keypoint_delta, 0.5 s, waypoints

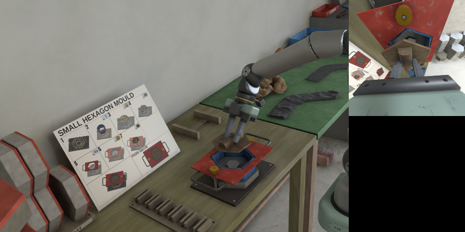R 113 709 1153, -41 83 -38, 68 0 -73, 29. Base. Camera 1660, -5 46 88, 99 11 0

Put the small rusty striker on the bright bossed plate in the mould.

R498530486512498479504498499 B500500500
